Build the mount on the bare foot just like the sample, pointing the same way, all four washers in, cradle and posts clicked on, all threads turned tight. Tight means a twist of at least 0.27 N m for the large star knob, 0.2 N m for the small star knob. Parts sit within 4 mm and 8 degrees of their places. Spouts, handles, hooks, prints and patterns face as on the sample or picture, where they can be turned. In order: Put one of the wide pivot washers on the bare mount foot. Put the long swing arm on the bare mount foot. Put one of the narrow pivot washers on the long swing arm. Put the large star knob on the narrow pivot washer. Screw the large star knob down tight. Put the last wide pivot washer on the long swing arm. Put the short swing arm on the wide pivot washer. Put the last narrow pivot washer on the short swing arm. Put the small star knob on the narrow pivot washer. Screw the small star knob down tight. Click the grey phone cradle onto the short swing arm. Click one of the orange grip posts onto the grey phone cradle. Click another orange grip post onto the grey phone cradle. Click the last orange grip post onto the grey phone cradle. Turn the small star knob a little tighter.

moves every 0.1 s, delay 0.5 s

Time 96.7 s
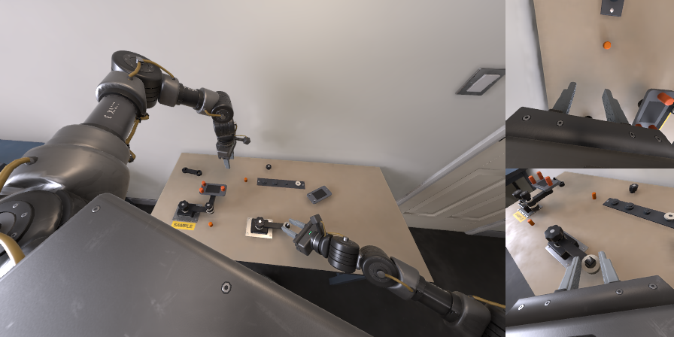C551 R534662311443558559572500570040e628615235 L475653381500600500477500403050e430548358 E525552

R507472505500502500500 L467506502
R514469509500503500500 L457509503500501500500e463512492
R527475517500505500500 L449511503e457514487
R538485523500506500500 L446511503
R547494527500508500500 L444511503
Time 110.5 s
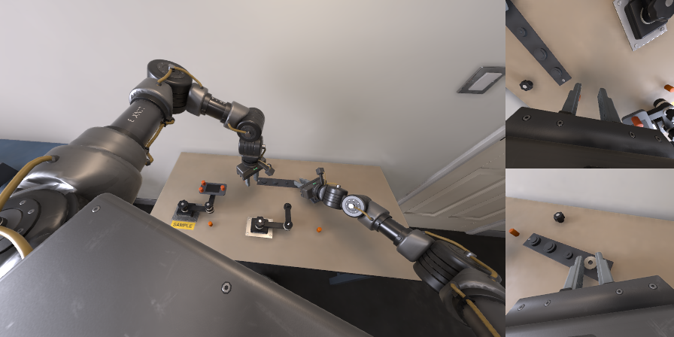C551 R556670367461558571587500548023e613609265 L501652354501600499421500438032e448552360 E525552

R492477480500494500500
R488474468500491500500
R484471458500489500500
R482472453499487500500
R481475454499487500500
R484482462500489500500
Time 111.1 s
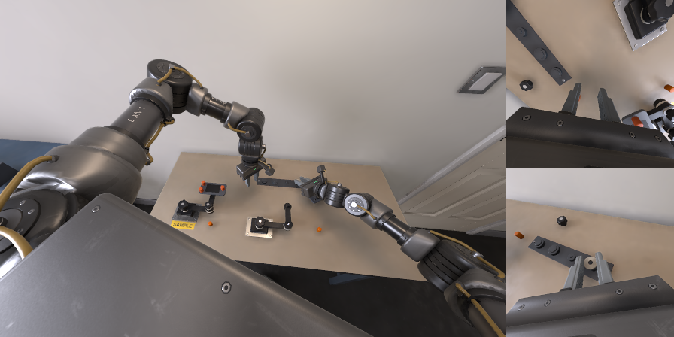C551 R555665365460558571587500549022e615607264 L501652354501600499421500438032e448552359 E525552

R487489471500491501500
R491494480500494501500
R493496483500495500500
R491495476500493500500
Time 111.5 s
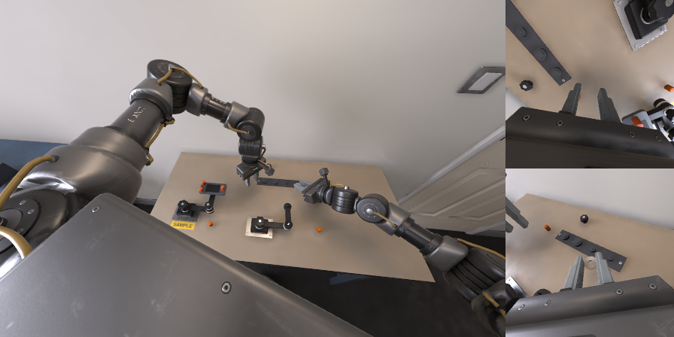C551 R550655351452558565580499560022e624603259 L501652354501600499421500438032e448552360 E525552

R487495466500490500500
R483497454500488500500
R480501448500486500500
R482504450499487500500
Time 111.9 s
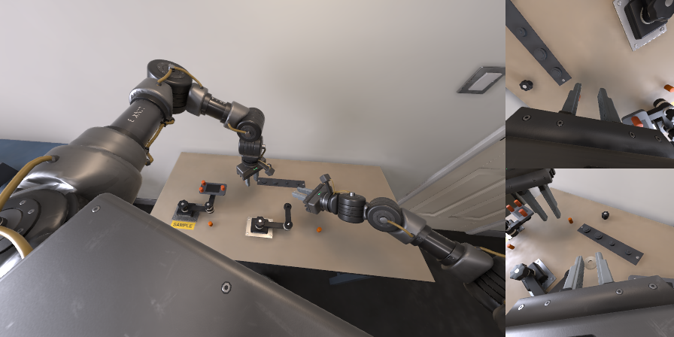C551 R545650339444558559572500569022e629601255 L501652354501600499421500438032e448552360 E525552

R485507459499489501500
R491511474499493500500
R495513488
R498510497500499500500
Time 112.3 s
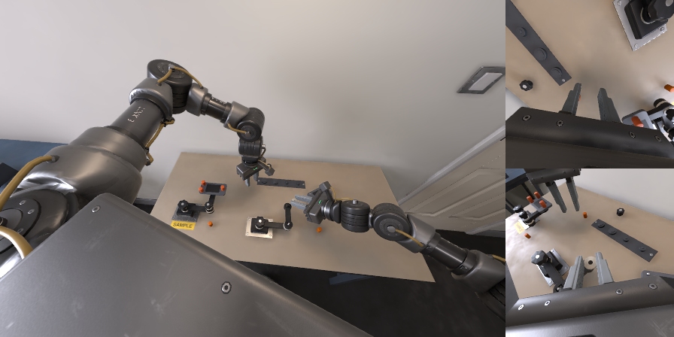C551 R540648325437558551562499578022e633601249 L501652354501600499421500438032e448552359 E525552

R499505499
hold
hold
hold
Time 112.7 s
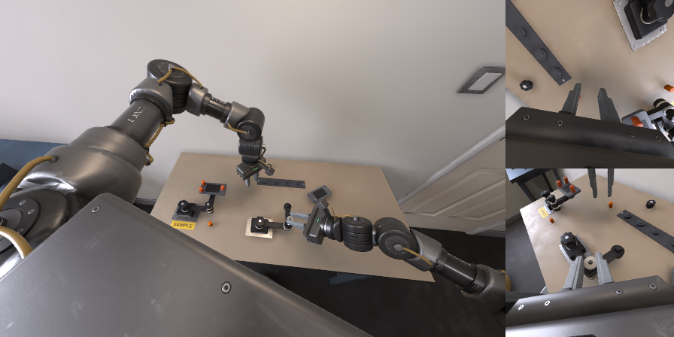C551 R535651311431559542552500586022e633603245 L501652354501600499421500438032e448552360 E525552

R500501500
R501503500
R501505499501500501500
R500506499
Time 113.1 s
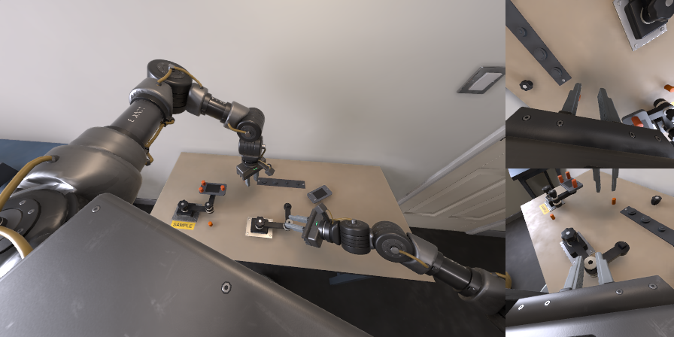C551 R534653310430558542552500586022e633603245 L501652354501600499421500438032e448552360 E525552

R500506499
R500506500
R500505500
hold
hold
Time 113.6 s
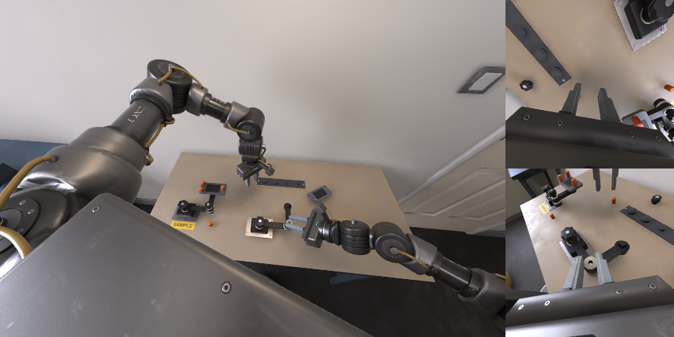C551 R535654310430558542551500586022e633605243 L501652354501600499421500438032e448552359 E525552

hold
R500500500500500500511
hold
hold
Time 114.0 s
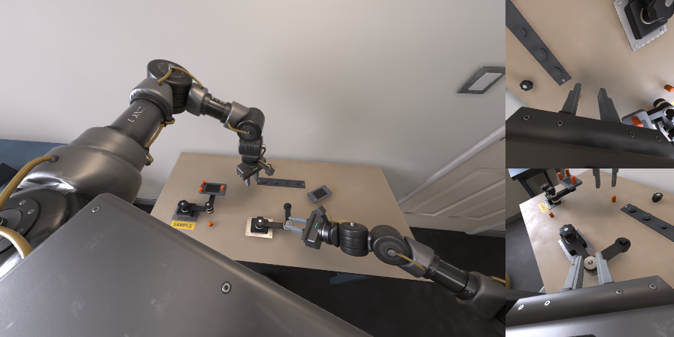C551 R535656310430557542552500586022e632606243 L501652354501600499421500438032e448552360 E525552

hold
hold
hold
hold
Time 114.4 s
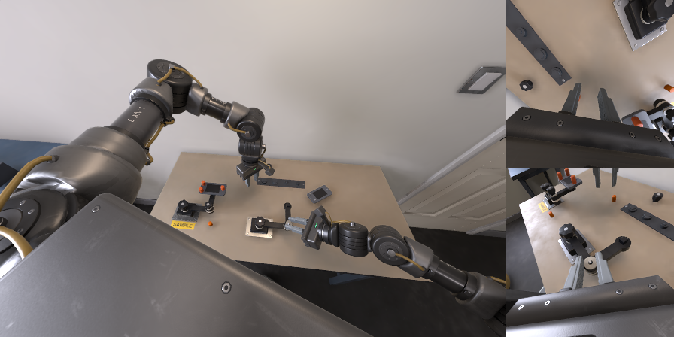C551 R535656310430557542552500586022e632606243 L501652354501600499421500438032e448552360 E525552

hold
R502492500 L503501505500495500510
R506484501500502500500 L507503512501491500500
R518483504500505500500 L511504519501486500500
R531488507500509500500 L513505523500483500500
R546493510500513500500 L515506525500481500500
R555496511500516500500 L515506525500481500500
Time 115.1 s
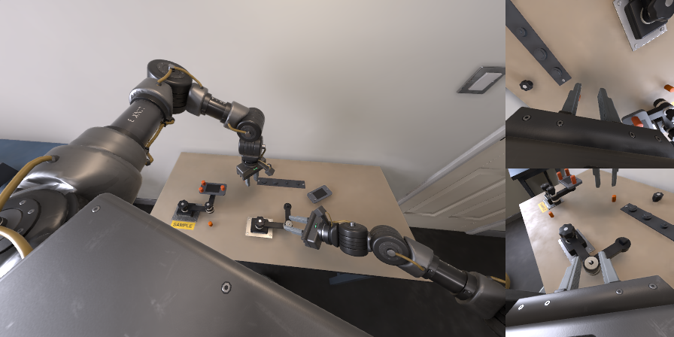C551 R535656310430557542552500586033e633605243 L501652354501600499421500438032e448553360 E525552

R561497510500518500500e520484468 L515506525500481500500
R563497507500519500500 L515506526500480500500
R562497504500519500500 L515506525501480500500
R561498501500518500500 L515506526501481500500
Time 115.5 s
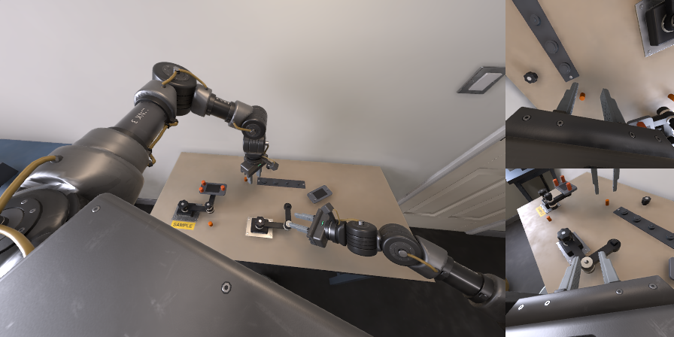C551 R543651312434558548558500581033e638601238 L505654361501600500435500424042e452555359 E525552

R559498499501518499500 L514506525501481500500
R555498498501516499500 L515506526500481500500
R543498498500513500500 L515506526501481500500
R529499498500509500500 L514506526501481500500
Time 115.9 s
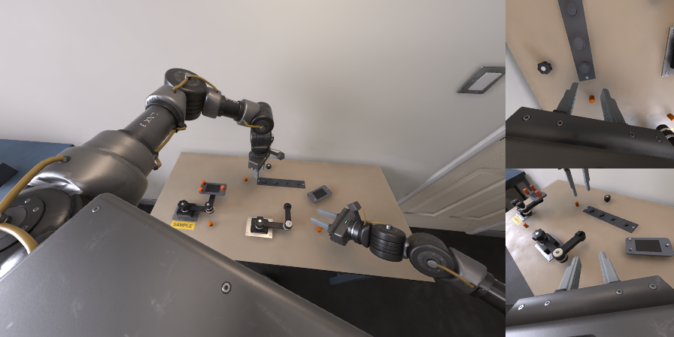C551 R562650315445558560574500568033e643596229 L510656370500600499453500412042e457557359 E525552

R515499499 L513508525501481500500
L512509523500483500500
L509512516500488500500
L506513509501494500500
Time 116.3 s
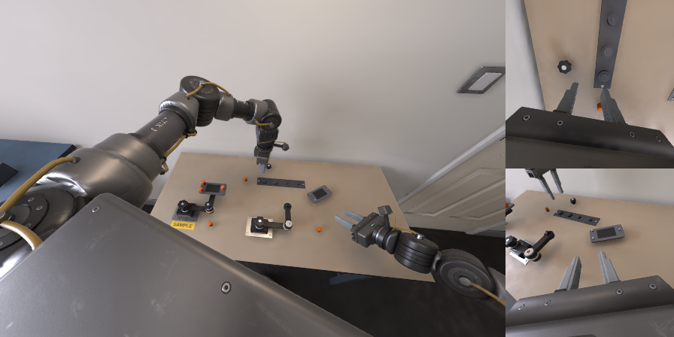C551 R587649315462558572588499547033e649590214 L516659381500600500481500402042e469562356 E525552

L502510504
R499500500
hold
hold
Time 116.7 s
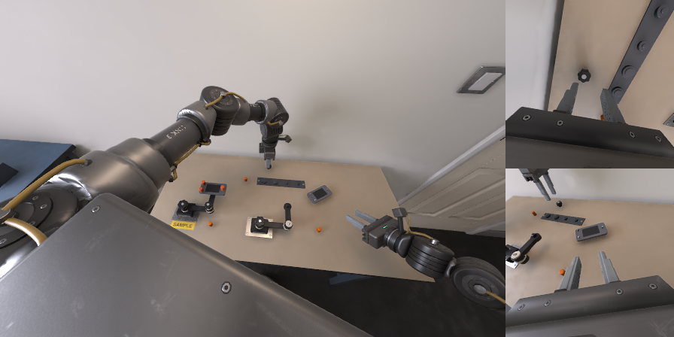C551 R593648315466558574591499542033e649590212 L521661389500600500502500400042e479566352 E525552

hold
L501506500
L501512500499499500500
L501516500
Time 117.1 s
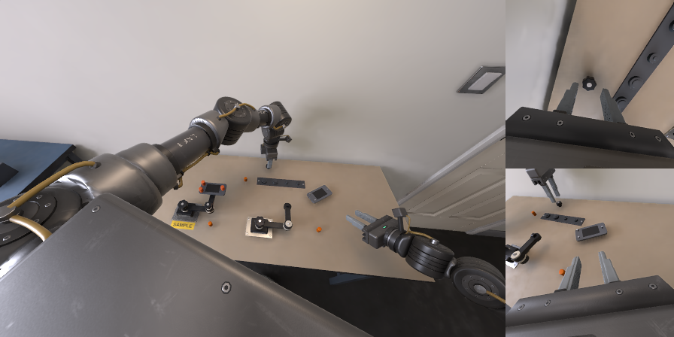C551 R593649315466558574591499542033e649590212 L522665391500600501507501400042e485570348 E525552

L501516501
L501514501
L500511500
L499505501
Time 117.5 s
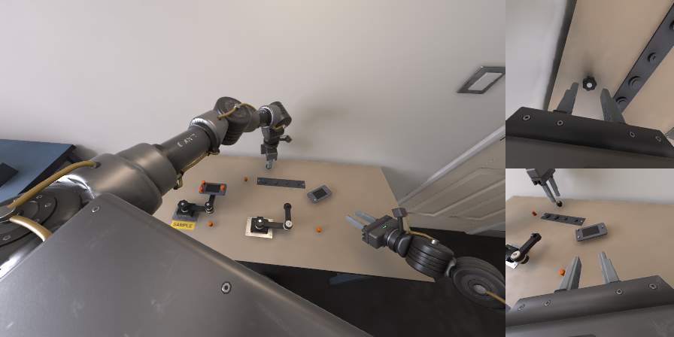C551 R593649315466558574591499542033e649590212 L522666391500600501507501400042e485571348 E525552

hold
hold
L500500500
L500500500500500500480
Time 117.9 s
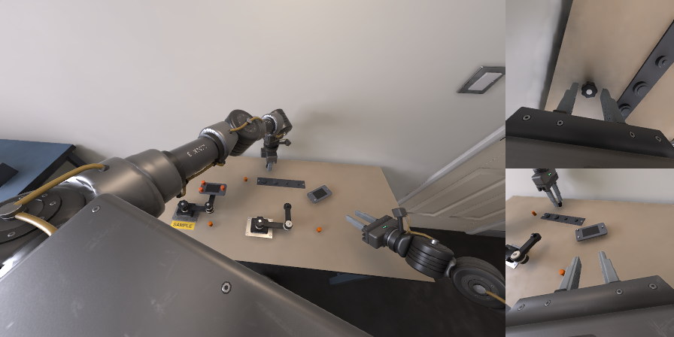C551 R593649315466558574591499542033e649590212 L522672391500600500508500400042e492578342 E525552

hold
hold
hold
hold
L500500500500500500493
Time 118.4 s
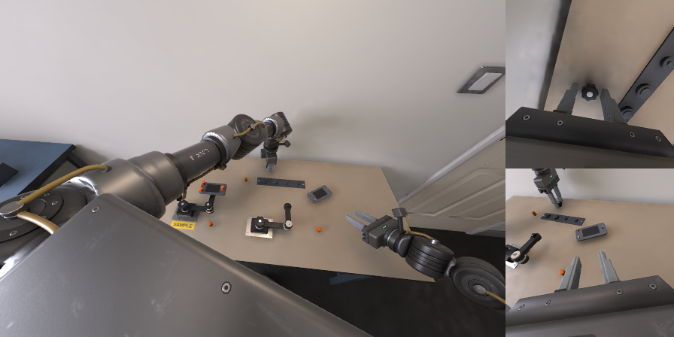C551 R593649315466558574591499542033e649590212 L522673391500600500508500400042e493579342 E525552

L500500500500500500504
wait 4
L500492497500499500500
L500484492500497500500
L502480481500493500500
L505481467500490500500
L508482454500486500500
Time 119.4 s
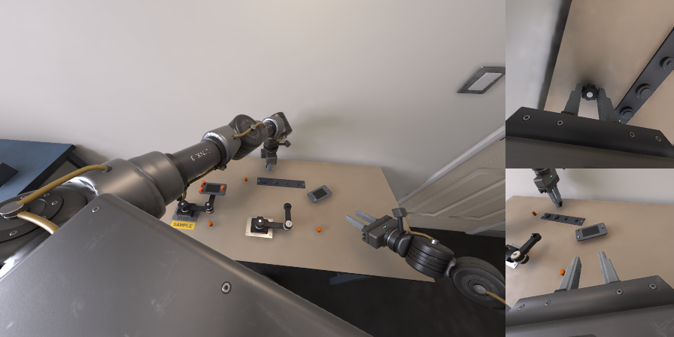C551 R593649315466558574591499542033e649590212 L523673391500600500508500400028e493579342 E525552

L509482446500483499500
L510483441499480499500e480494509
L510484439499480500500e492488505
L510484438499480500500e504480503
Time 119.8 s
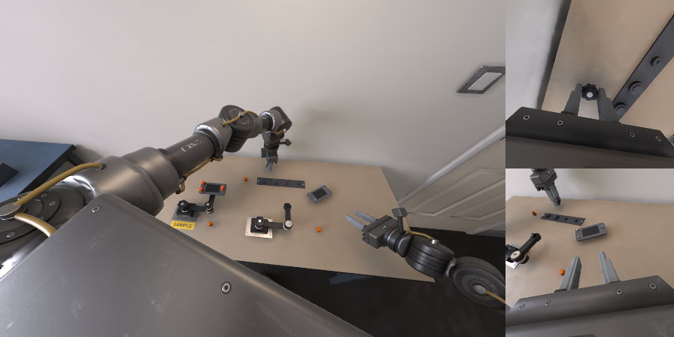C551 R593649315466558574591499542033e649590212 L523668387500600500514500401028e481572350 E525552

L509485437499480500500e511476501
L509485437498479500500e515477499
L508485437498480501500e523480495
L509485438498480501500e528479492
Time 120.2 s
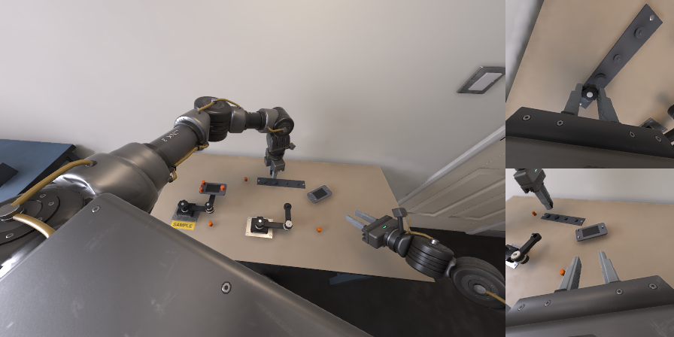C551 R593649315466558574591499542033e649590212 L527661367501600501536501407028e471569354 E525552

L509485438499480501500e532478489
L508486440499480501500e535479486
L508486443499481501500e533487485
Re501497501 L507494454499485500500e527497486
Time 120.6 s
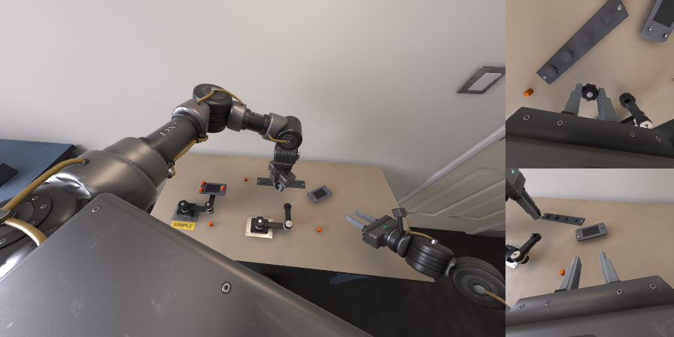C551 R593649315466558574591499542033e649590212 L530656347501600501556500417028e474563354 E525552

L504505466499489500500
L502514482500493500500
L500518492
L500513499
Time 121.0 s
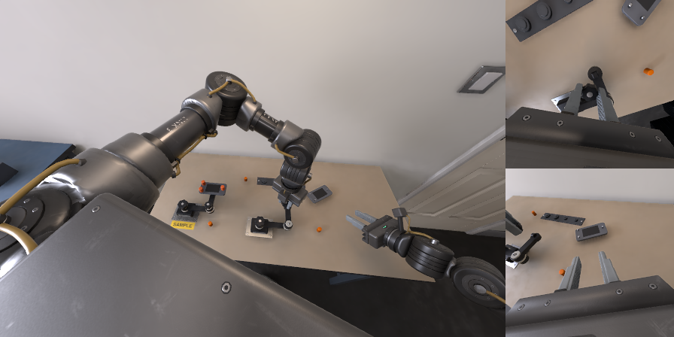C551 R593648315466558574591499542033e649590212 L533650324501600500576500435028e485555351 E525552

L500506500
hold
hold
hold
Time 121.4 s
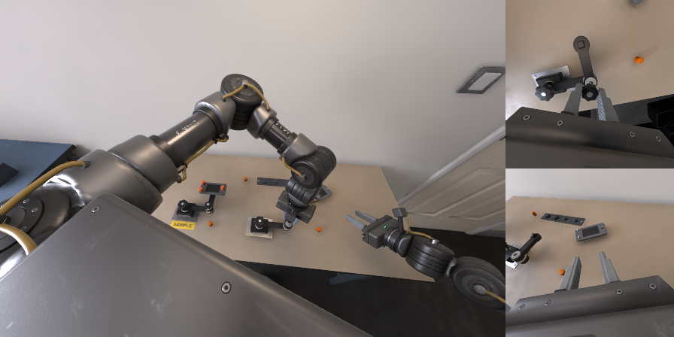C551 R593649315466558574591499542033e649589212 L535651310500600500586500448028e494558346 E525552

L500502500499500501500
L501504500
L501506500
L500505500500504500500
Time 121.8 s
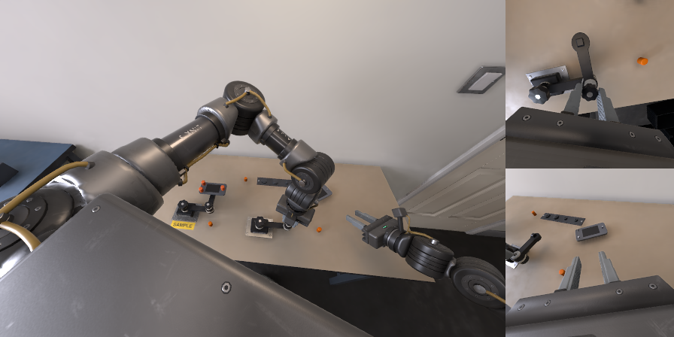C551 R593649315466558574591499542033e649589212 L535654310501600500586500449028e494559346 E525552

L499503500500522500500
L500501500500542499500
L500501500499555499500
L500501500499558499500
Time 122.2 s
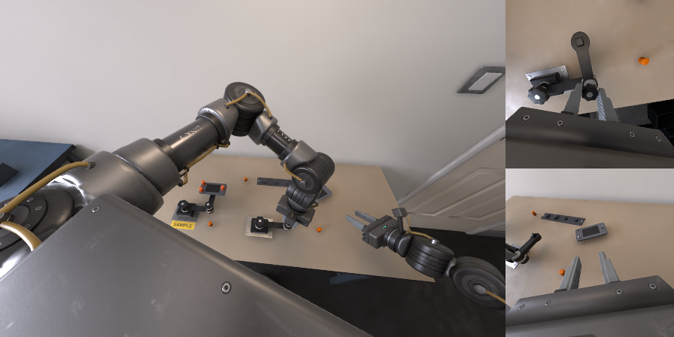C551 R593649315466558574591499542033e649589212 L536655309500600499586500449028e494560345 E525552

L500501500499558499500e506487497
L500501500500559499500
L500501500500559499500
L500501500499560499500
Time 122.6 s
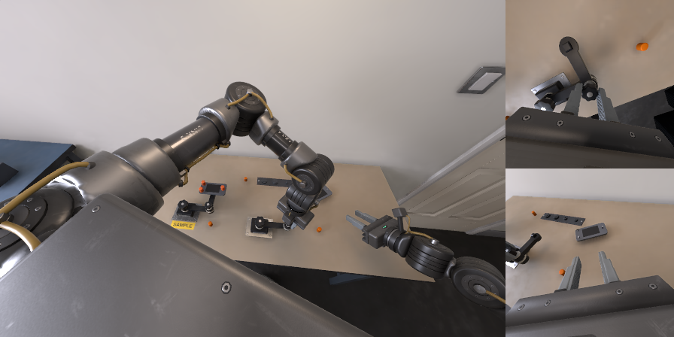C551 R593649315466558574591499542033e649589212 L536656310500600499555500417028e495558345 E525552

L500501500499559499500
L500501500499559499500
L500501500500559499500
L500501500500557499500
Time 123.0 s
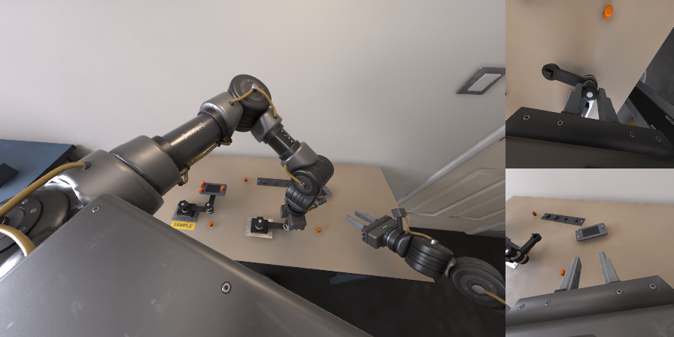C551 R593649315466558574591499542033e649589212 L536656310500600499492499400028e497555344 E525552

L500501500500544500500
L500501500500531500500
L500501500500522500500e498504502
L500501500500520499500
